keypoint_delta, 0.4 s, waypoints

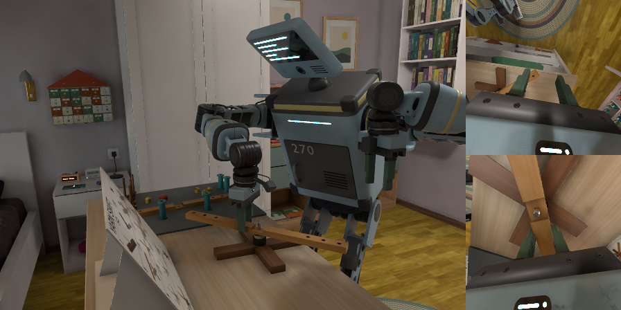R 23 412 930, -3 100 1, -46 0 -89, 32. L 350 259 816, 0 100 0, 31 0 -95, 52. Base. Camera 482, -1 22 98, 100 3 0

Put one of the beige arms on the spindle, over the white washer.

R500506500497499492505499508 B500500500
